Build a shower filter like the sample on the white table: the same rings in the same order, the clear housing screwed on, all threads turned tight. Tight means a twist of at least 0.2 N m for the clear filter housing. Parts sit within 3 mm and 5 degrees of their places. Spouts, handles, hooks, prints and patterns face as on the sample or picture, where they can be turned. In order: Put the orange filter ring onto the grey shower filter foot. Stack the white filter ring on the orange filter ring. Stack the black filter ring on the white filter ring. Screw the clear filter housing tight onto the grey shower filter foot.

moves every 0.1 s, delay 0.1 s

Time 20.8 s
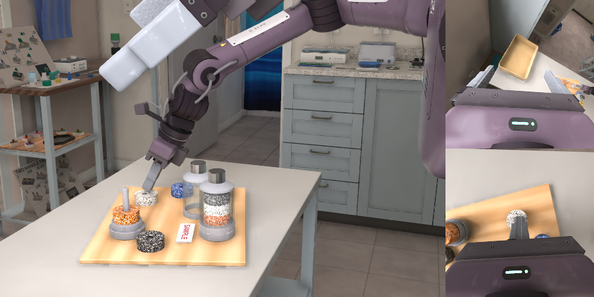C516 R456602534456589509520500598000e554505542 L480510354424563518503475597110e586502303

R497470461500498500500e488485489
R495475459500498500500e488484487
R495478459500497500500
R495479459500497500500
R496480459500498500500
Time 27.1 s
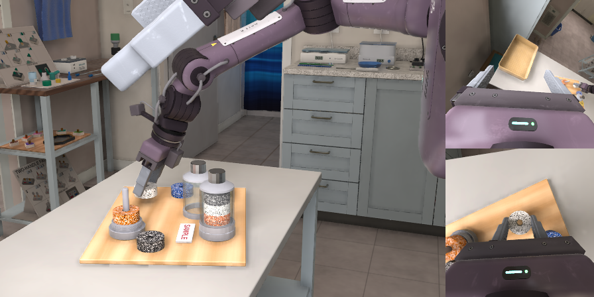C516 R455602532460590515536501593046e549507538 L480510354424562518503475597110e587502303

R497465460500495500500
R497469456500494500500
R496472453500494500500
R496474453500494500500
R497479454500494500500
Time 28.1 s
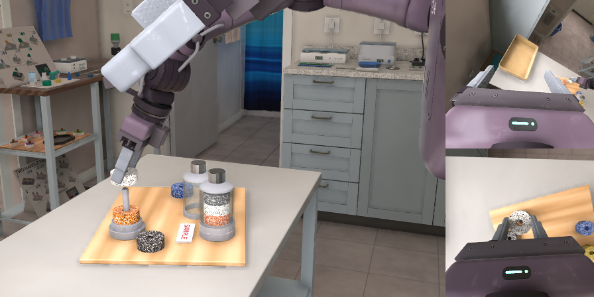C516 R451586494459591509521500598046e540498526 L480510354424562518503475597110e586502303

R502499501
hold
R501499500500499500500
hold
R501502501
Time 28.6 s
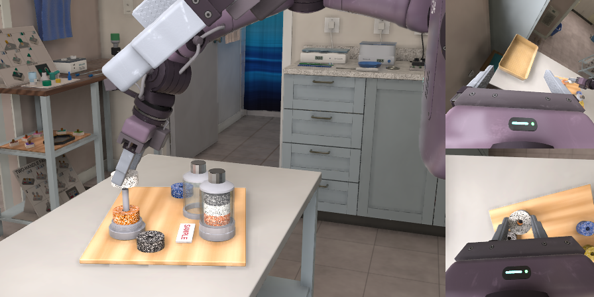C516 R452586494458591509521500598046e540498526 L480510353424562518503475597110e587502303

R501507502
R501512502
R501515501
R501517500e496507496
R501519500e495508495
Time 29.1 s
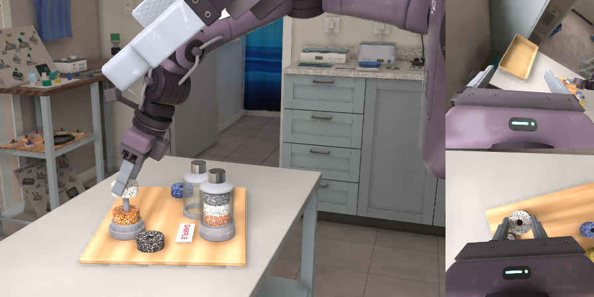C516 R451593495458591509521500598046e539501526 L480510354424562518503475597110e587502303

R502519500
R501514500
R501507501500500500522
hold
hold
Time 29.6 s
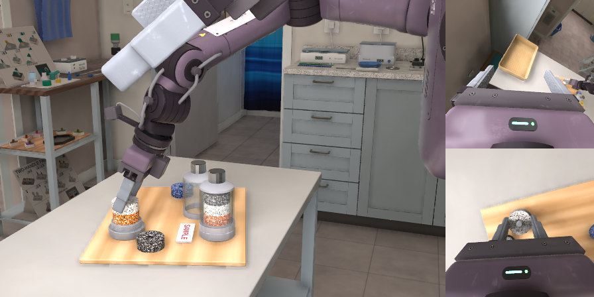C516 R451599495459591509521500598048e538504525 L480510354424562518503475597110e587502303

hold
hold
hold
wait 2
R501490501
R502480499
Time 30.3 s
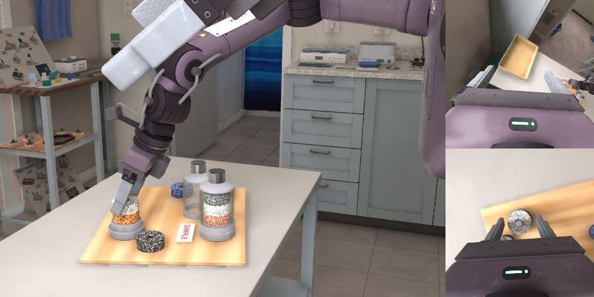C516 R452599495459591509521500598068e538504525 L480510354424562518503475597110e587502303

R507471494
R514469487
R522482477499501499500
R528501470499501498500
R525520474500500498500
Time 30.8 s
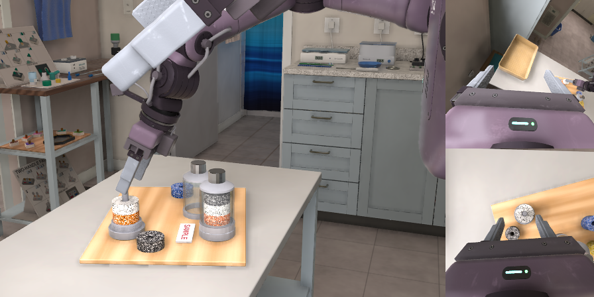C516 R458587487459591508522501598068e540499526 L480510354424562518503475597110e587502303

R517531481500500498500e492511491
R510531490
R504523498
R502512501
hold
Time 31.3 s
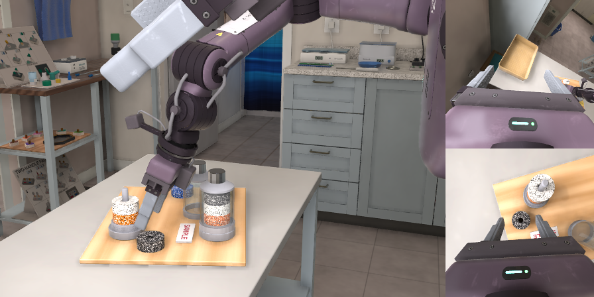C516 R465601480462592508522500598068e537504523 L480510354424562518503475597110e587502303

R501499500
hold
hold
hold
R501506502
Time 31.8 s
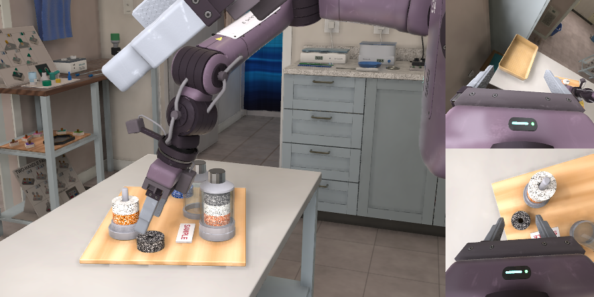C516 R465601480462592508521500598068e537504523 L480510354424562518503475597110e587502303

R501513502
R501517501
R501517501500499500500
R501515501
R502511500
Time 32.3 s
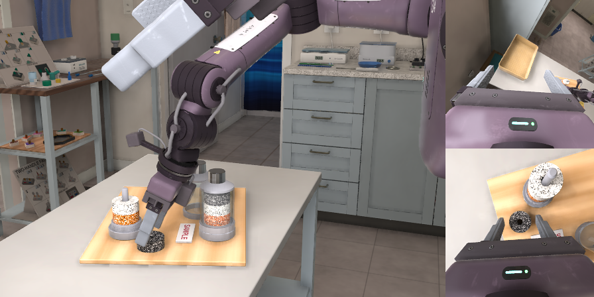C516 R464609480462592508521500598068e536509522 L480510354424562518503475597110e587502303

R501505500
R501501501
hold
R502499500499500500494
R501499500
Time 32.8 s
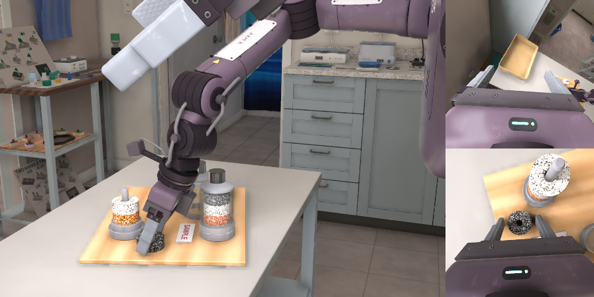C516 R465612480462592508521500598068e536510522 L480510354424562518503475597110e587502303

R501499501500500500500
R501499501500500500494
hold
R501499500500500500494
hold
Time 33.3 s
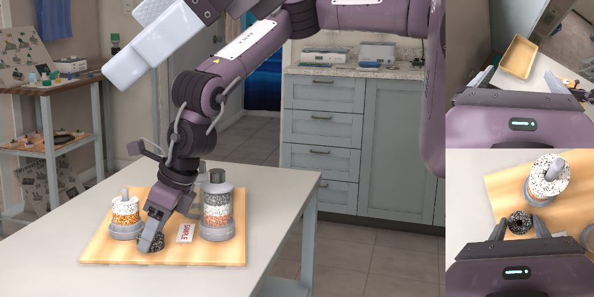C516 R465611480462592507521501598051e536510522 L480510354424562518503475597110e587502303

R501499501500500500494
hold
R501500501500500501494
R501498500
R502488500
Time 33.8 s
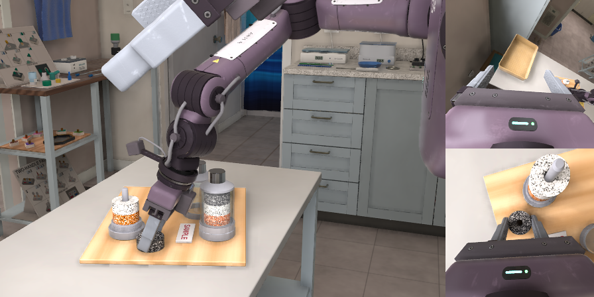C516 R464611480461592508521501598048e536510522 L480510354424562518503475597110e587502303

R501474501
R501460502
R499451503500499499500
R494449508500497499500e507472504
R487455516500496500500
